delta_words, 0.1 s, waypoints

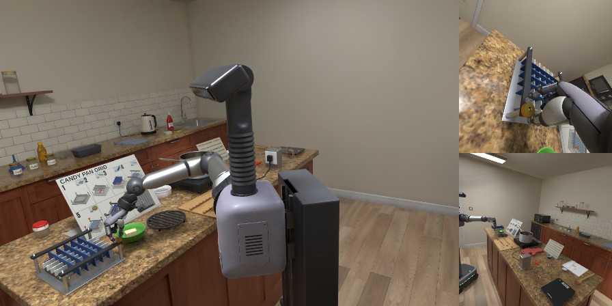R -457 566 1036, 0 100 0, -91 0 -42, 2, tips 1 28 105, 26 48 105, 5 37 60, -8 35 54. Base. Camera 657, -2 26 97, 100 8 0

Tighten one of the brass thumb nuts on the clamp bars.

R left 1 tipaway 0 close 2t511507499i493489496m500500499r500500499 B500500500
